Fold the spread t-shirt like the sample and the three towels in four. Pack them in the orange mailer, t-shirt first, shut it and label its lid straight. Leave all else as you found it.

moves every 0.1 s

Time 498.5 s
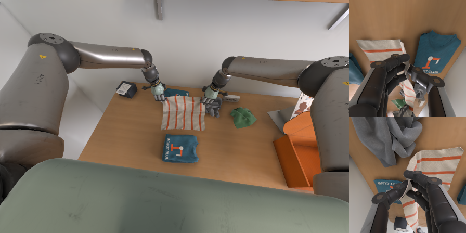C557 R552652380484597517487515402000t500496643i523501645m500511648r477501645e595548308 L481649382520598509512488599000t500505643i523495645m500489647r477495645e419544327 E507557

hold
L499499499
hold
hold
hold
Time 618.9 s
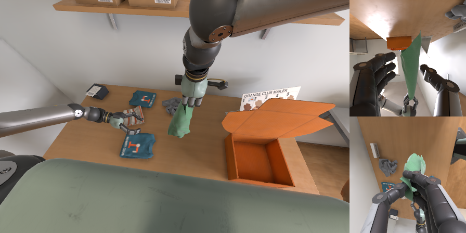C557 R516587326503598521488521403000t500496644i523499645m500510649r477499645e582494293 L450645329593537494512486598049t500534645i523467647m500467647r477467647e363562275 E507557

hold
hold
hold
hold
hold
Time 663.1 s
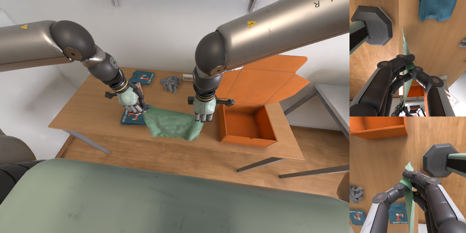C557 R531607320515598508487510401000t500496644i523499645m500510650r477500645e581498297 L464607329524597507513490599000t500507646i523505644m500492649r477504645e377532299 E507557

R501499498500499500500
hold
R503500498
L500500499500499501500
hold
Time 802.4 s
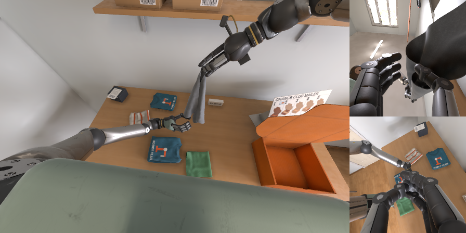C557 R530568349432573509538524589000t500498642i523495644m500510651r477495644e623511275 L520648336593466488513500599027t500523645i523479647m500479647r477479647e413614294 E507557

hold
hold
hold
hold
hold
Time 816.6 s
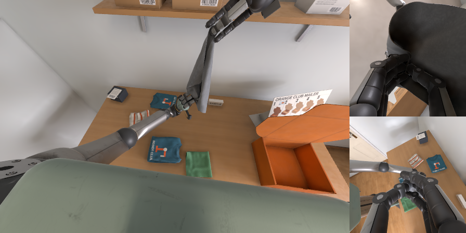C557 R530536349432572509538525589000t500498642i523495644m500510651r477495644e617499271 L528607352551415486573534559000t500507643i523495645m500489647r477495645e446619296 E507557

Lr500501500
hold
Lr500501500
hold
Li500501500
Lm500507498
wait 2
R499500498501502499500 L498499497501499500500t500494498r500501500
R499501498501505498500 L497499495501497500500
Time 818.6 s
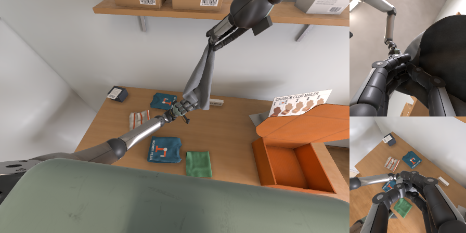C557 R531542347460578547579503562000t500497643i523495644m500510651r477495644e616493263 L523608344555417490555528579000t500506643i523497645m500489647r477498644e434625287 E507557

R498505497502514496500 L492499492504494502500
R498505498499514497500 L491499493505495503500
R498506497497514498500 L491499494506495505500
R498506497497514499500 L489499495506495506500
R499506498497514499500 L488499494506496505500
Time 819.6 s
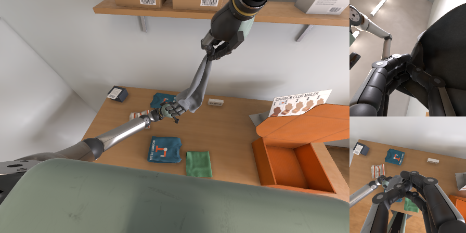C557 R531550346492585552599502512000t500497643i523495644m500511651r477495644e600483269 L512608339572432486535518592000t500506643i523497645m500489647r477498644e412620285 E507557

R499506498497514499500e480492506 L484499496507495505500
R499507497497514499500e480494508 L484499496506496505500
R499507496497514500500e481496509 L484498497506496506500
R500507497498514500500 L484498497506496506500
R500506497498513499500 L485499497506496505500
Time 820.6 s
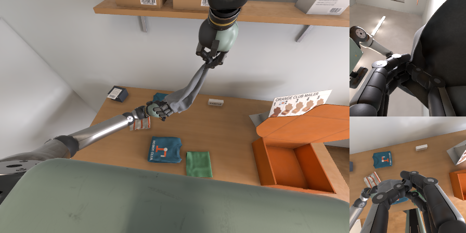C557 R530556345512589544596500474000t500497643i523495644m500510650r477495644e583478274 L499608337583445485521506598000t500506643i523497645m500489647r477498644e393609283 E507557

R501499498500500500500
L501499499
hold
hold
R502499498 L501500499
R503499498 L502500499
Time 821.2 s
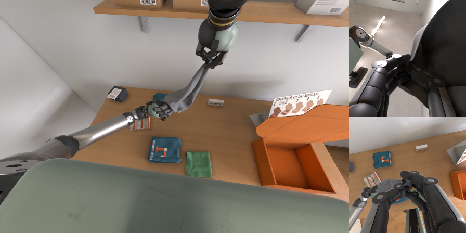C557 R530556345512589544596500474000t500497643i523495644m500510650r477495644e583477273 L499608337582445485521506598000t500506643i523497645m500489647r477498644e393609283 E507557

hold
hold
hold
hold
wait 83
R501501499500502500500 L500499498497500502500
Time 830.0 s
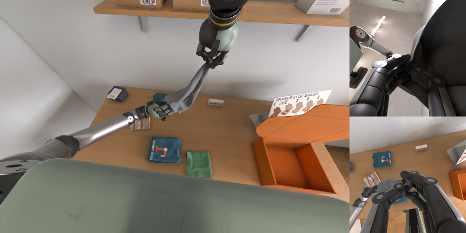C557 R531556345512589544596500474000t500497643i523495644m500510650r477495644e583477273 L499608337582445485521506598000t500506643i523497645m500489647r477498644e393609283 E507557

R501502499499504501500 L498499497494500503500
R500503498498506501500 L495499496491500504500
R500504498498507501500 L494500495489500505500
R500505498498508501500e489499503 L493499495487500505500
R501505499497509502500e486496499 L494499495485500506500
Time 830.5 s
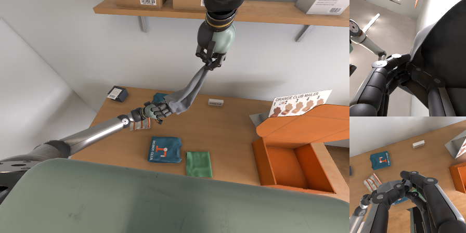C557 R531558345515591539593500463000t500497643i523495644m500510650r477495644e579478275 L496609336587450495520525595000t500506643i523497645m500489647r477498644e387608277 E507557

R501505499497509502500e488498502 L494499495485500506500e485492488
R501505498498509501500 L494499496485500506500
R501506499498509501500 L494499496485500506500
R501505499498509502500 L494498496485500506500
R501505499497509502500 L494498496485500506500
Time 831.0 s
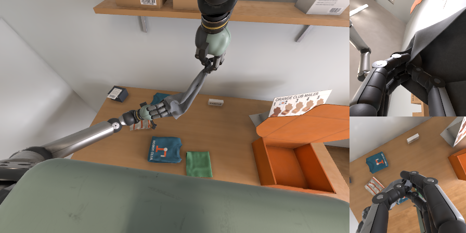C557 R531562345519593532585501447000t500497643i523495644m500510650r477495644e575478277 L493609335592461508516553583000t500506643i523497645m500489647r477498644e379602269 E507557

R501505498497510502500 L494499496485500506500
R501505498498510501500e489501503 L495499496485500506500
R501504498498509501500e486497499 L495498497485500506500
R501504499498508502500e490499502 L495498497485501505500
R501503499498508502500 L495498497485502504500
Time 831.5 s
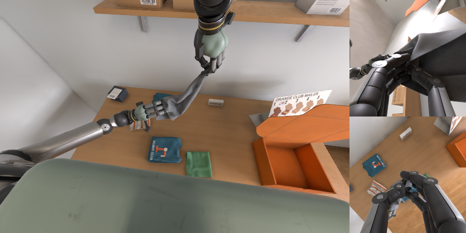C557 R531565345521595524574500433000t500497643i523495644m500510650r477495644e570478279 L489608334595475516509576564000t500506643i523497645m500489647r477498644e372595265 E507557

R501505499498508502500 L496499497485503504500
R502505499498508503500 L496499499485503503500
R502504499498508503500 L496498498484504503500
R502503498499508502500 L496498497484504503500
R501503497499508502500 L496498498485503503500
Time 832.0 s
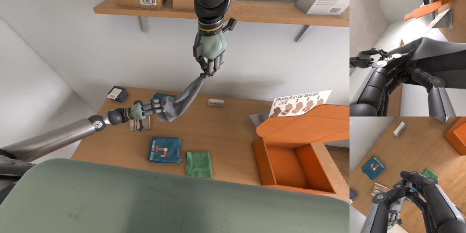C557 R531567345520597517563501422000t500497643i523495644m500510650r477495644e570480282 L486608334598486516507592538000t500506643i523497645m500489647r477498644e368588264 E507557

R500503498498508503500 L496499497485503503500
R501504499498508503500 L496498498485504503500
R502504499499508502500 L496498498484504503500
R502504498499508502500e499503503 L497499499484504503500
R501503498498507503500e498501501 L497498499485503503500
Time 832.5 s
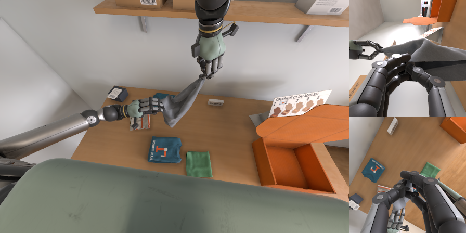C557 R531570345518598512552501415000t500497643i523495644m500510650r477495644e571483285 L484608333599495512504599511000t500506643i523497645m500489647r477498644e366583265 E507557

R501503498498507503500 L496498498485503503500
R501503498499508502500e498501502 L497498497485504503500
R502503498499508502500 L498498499486504502500
R502502499499506502500 L498498499487503502500
R502502499499505502500 L499499499490502502500
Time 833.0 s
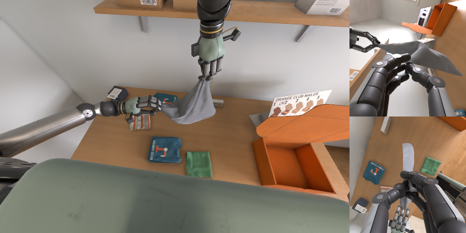C557 R531572345514599506538500408000t500497643i523495644m500510650r477495644e571483285 L482608333600503506499598481000t500506643i523497645m500489647r477498644e365581266 E507557

R501501498499503502500 L500499499493501502500
R501500498500502501500
L500498498
hold
hold
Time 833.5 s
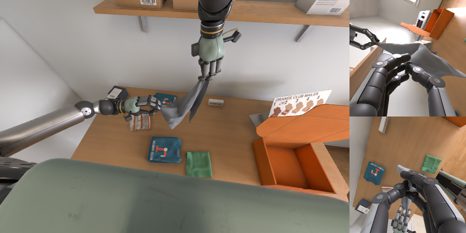C557 R531572345513599505535500406000t500497643i523495644m500510650r477495644e572484286 L481608333600505504497597474000t500506643i523497645m500489647r477498644e365580267 E507557

R501499498
hold
L502500499
R502499498
L502499498
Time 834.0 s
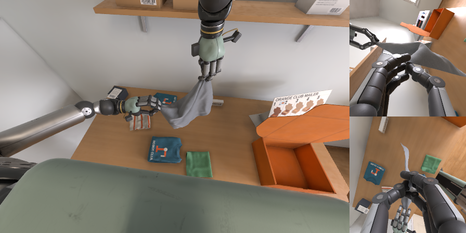C557 R531572344513599505535500406000t500497643i523495644m500510650r477495644e572484286 L482608333600505504497597475000t500506643i523497645m500489647r477498644e365580267 E507557

hold
hold
hold
hold
hold
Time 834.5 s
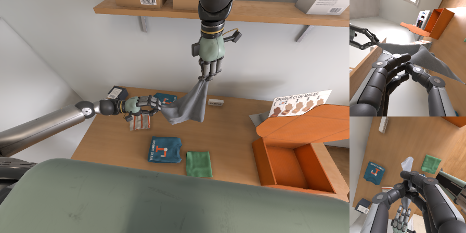C557 R531572344513599505535500406000t500497643i523495644m500510650r477495644e572484286 L482608333600505504497597475000t500506643i523497645m500489647r477498644e365580267 E507557

hold
hold
hold
hold
hold
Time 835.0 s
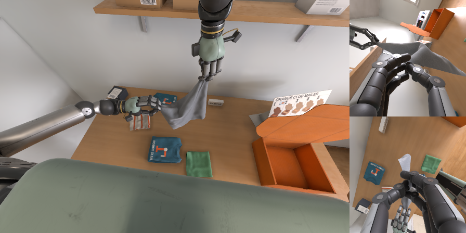C557 R531572344513599505535500406000t500497643i523495644m500510650r477495644e572484286 L482608333600505504497597475000t500506643i523497645m500489647r477498644e365580267 E507557

hold
hold
hold
hold
hold
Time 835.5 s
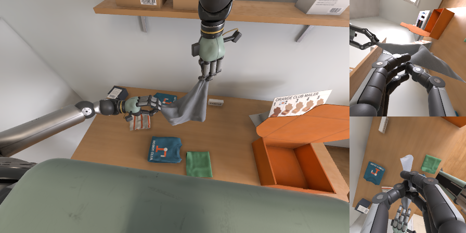C557 R531572344513599505535500406000t500497643i523495644m500510650r477495644e572484286 L482608333600505504497597475000t500506643i523497645m500489647r477498644e365580267 E507557

hold
hold
hold
hold
hold
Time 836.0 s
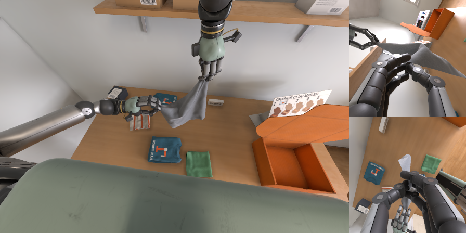C557 R531572344513599505535500406000t500497643i523495644m500510650r477495644e572484286 L482608333600505504497597475000t500506643i523497645m500489647r477498644e365580267 E507557

hold
hold
hold
hold
hold
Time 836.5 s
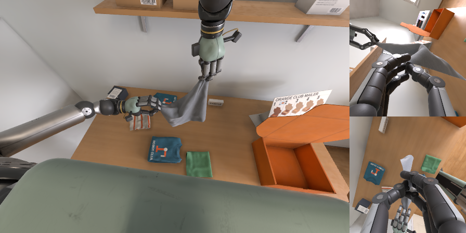C557 R531572344513599505535500406000t500497643i523495644m500510650r477495644e572484286 L482608333600505504497597475000t500506643i523497645m500489647r477498644e365580267 E507557

hold
hold
hold
hold
hold
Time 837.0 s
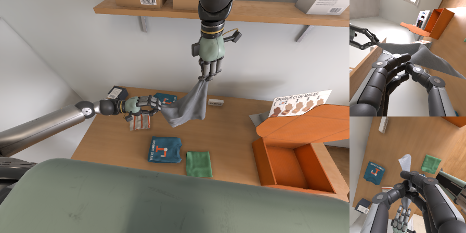C557 R531572344513599505535500406000t500497643i523495644m500510650r477495644e572484286 L482608333600505504497597475000t500506643i523497645m500489647r477498644e365580267 E507557

hold
hold
hold
hold
hold
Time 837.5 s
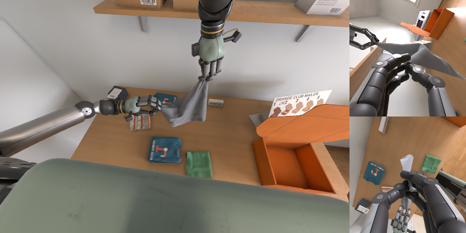C557 R531572344513599505535500406000t500497643i523495644m500510650r477495644e572484286 L482608333600505504497597475000t500506643i523497645m500489647r477498644e365580267 E507557

hold
hold
hold
hold
hold
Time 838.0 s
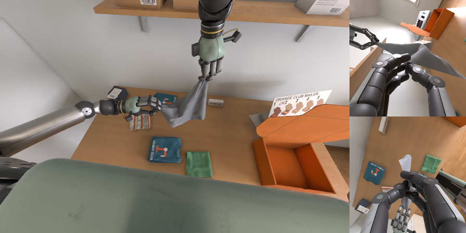C557 R531572344513599505535500406000t500497643i523495644m500510650r477495644e572484286 L482608333600505504497597475000t500506643i523497645m500489647r477498644e365580267 E507557

hold
hold
hold
hold
hold
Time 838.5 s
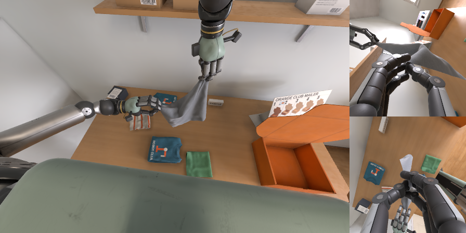C557 R531572344513599505535500406000t500497643i523495644m500510650r477495644e572484286 L482608333600505504497597475000t500506643i523497645m500489647r477498644e365580267 E507557

hold
hold
hold
hold
hold
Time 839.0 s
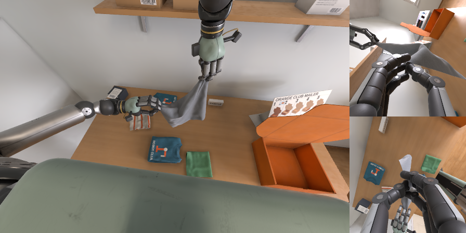C557 R531572344513599505535500406000t500497643i523495644m500510650r477495644e572484286 L482608333600505504497597475000t500506643i523497645m500489647r477498644e365580267 E507557

R501501498 L499499500502502500500
R501502497500501501500 L498499500505504500500
R501503497500503501500 L497499501509505500500
R501505497500503501500 L496499502511506500500
R501506497499503501500 L495499502512507500500
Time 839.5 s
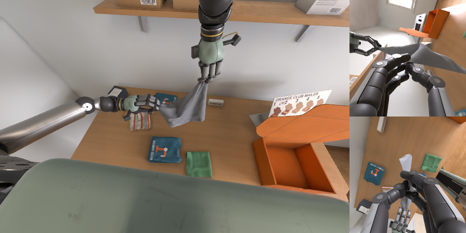C557 R531574344512599504532500405000t500497643i523495644m500510650r477495644e573485287 L480608334600504498496599487000t500506643i523497645m500489647r477498644e366581270 E507557

R501506497499504501500 L494499502513507501500
R501507496500504502500 L494499502514508501500
R501507496500504502500 L495499502515508500500
R502507496500504502500 L496499502515508500500
R502507496500504501500 L495499502514508501500
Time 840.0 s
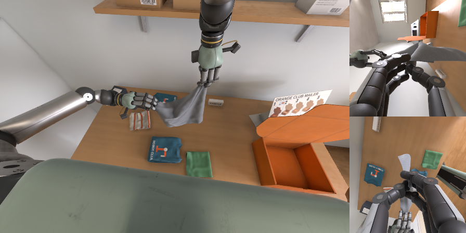C557 R531578342509600503525500403000t500497643i523495644m500510650r477495644e576487289 L476608336598507484495598517000t500506643i523497645m500489647r477498644e368580276 E507557

R501507496500504501500 L495499503514508501500
R500508496500504502500 L495499502514508501500
R501508496500504502500 L495499502514508501500
R502508496500504501500 L496499502514508501500
R501508496500504501500 L496499501514508500500
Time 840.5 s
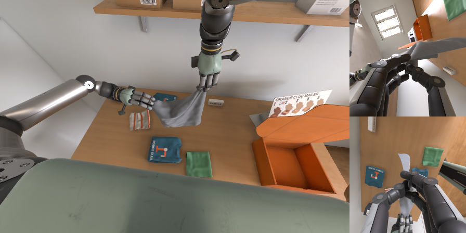C557 R530583341507600502517500401000t500497643i523495644m500510650r477495644e579490290 L473608337595514472499590543000t500506643i523497645m500489647r477498644e371576285 E507557

R500508495499504502500 L496499501514508500500
R500508495499503502500 L496499501514508501500
R501508496500503502500 L496499502515508501500
R501509496500504502500 L496499502515508501500
R501509496500504502500 L496499501514508501500
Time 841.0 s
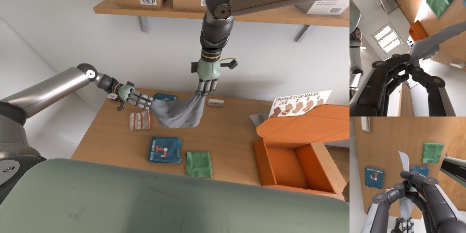C557 R530588340504600500510500401000t500497643i523495644m500510650r477495644e582494292 L470609339590524464507575565000t500506643i523497645m500489647r477498644e374571293 E507557

R501508496501504502500 L497499500514507503500
R501509495501503502500 L497498500514505506500
R501509495501503502500 L497498500514504508500
R501509495502503502500e506505501 L497499500514504509500
R501509495502503503500e506505501 L497499500513504509500
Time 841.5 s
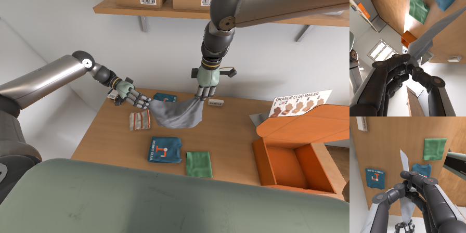C557 R530594338500600502504502400000t500497643i523495644m500510650r477495644e586496293 L467609340583544464505557582000t500506643i523497645m500489647r477498644e374564296 E507557

R501510496502503503500 L497499500513503508500
R501510496502503503500 L497500501514503508500
R500510496502503503500 L497500500514504509500
R500510496502503503500 L498500500513504509500
R501511495501503502500 L498500500513503508500
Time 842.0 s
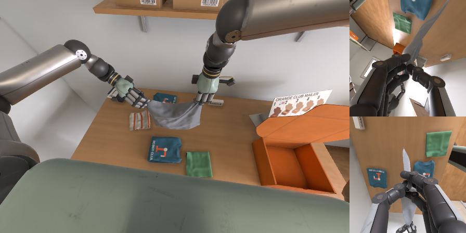C557 R529599337496600506499506400000t500497643i523495644m500510650r477495644e591500294 L465610341573562472504537593000t500506643i523497645m500489647r477498644e373559295 E507557

R501511495501502502500 L498500500514503508500
R501510495502502503500 L497500499514503509500
R501511495502503503500 L498500499513504509500
R501511495502503503500 L499500499513504508500
R501511496502503503500 L499501500514504508500
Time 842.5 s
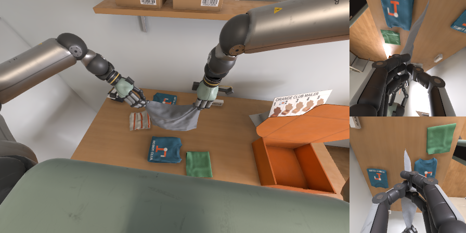C557 R529606335491599509493508401000t500497643i523495644m500510650r477495644e596505295 L463611342559579487507510599000t500506643i523497645m500489647r477498644e372556294 E507557

R501511496502503503500 L498501500514503508500
R500511495501503502500 L498501499513503508500
R500510496501502502500 L498501498511503507500
R500508497501502502500 L499500499508502506500e501496500
R501505497 L500500499506501504500
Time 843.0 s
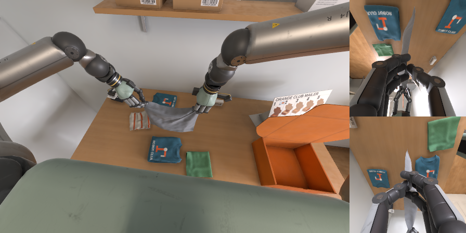C557 R529611334488599511488510401000t500497643i523495644m500510650r477495644e599509296 L461612343549587501512492599000t500506643i523497645m500489647r477498644e371553293 E507557

hold
hold
hold
hold
hold
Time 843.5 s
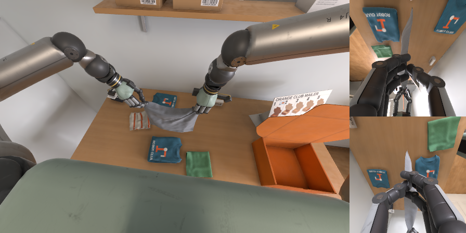C557 R529612334488599511488510401000t500497643i523495644m500510650r477495644e599509296 L461612343548588503512490599000t500506643i523497645m500489647r477498644e371553292 E507557

hold
hold
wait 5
R501504497501500500500 L500503497501500501500
R502509495 L499508496
R502512495e499505504 L498512495501500501500
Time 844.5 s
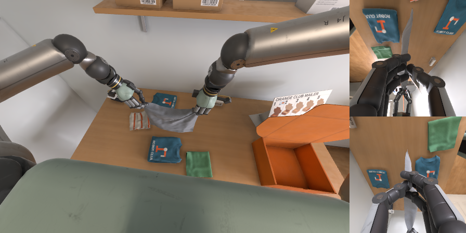C557 R529614333488599512488511401000t500497643i523495644m500510650r477495644e599510297 L461614342547588504512489599000t500506643i523497645m500489647r477498644e370554292 E507557

R501514496501500500500e498506505 L498514495501500502500
R501516497e498509506 L498516497501500502500
R502517498501500500500e499511506 L499517499501500501500
R502516504e498511507 L501516504501500501500
R502516509e497511507 L502515509
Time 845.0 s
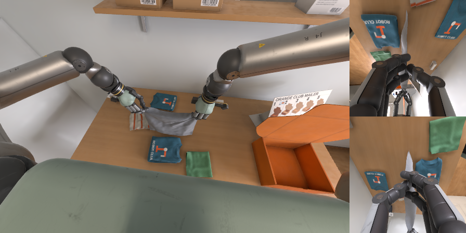C557 R529623333488598513488512401000t500497643i523495644m500510650r477495644e598515300 L460623342545589505513488598000t500506643i523497645m500489647r477498644e370556292 E507557

R503515512 L503514513
R503513514 L503513514
R503511515 L503512514
R503511514 L502511514
R502511514 L502511514
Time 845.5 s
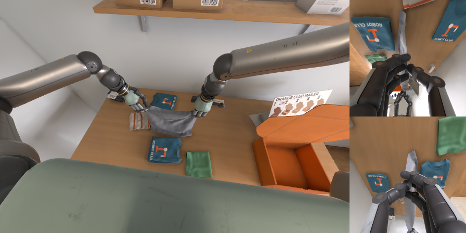C557 R530630341488598513488512401000t500497643i523495644m500510650r477495644e596520303 L461631350545589505513488598000t500506643i523497645m500489647r477498644e374559296 E507557

R502512514 L503511514
R503512514 L503512514
R503513513 L503512514
R503513513 L503512513
R503513513 L503512513
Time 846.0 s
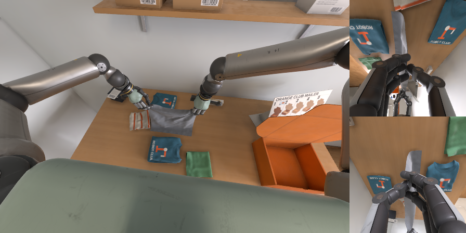C557 R532638350488598513488512401000t500497643i523495644m500510650r477495644e593526306 L462638359545589505513488598000t500506643i523497645m500489647r477498644e379563301 E507557

R502512513 L503513512
R502513512e492510506 L502513512e511503510
R502513512e492511506 L502513513
R502514512e491511506 L502513513
R503514513 L503514512
